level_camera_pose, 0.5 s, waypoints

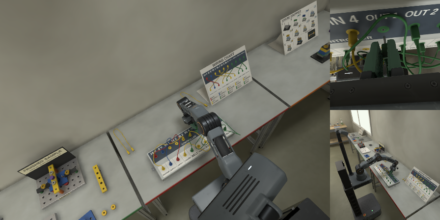R 43 1196 706, 33 85 -40, 77 0 63, 12. Base. Camera 1287, -11 81 58, 99 13 0
R511799427533585460577500563012 B500500500

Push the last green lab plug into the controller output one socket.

R511804427533585460577500563000
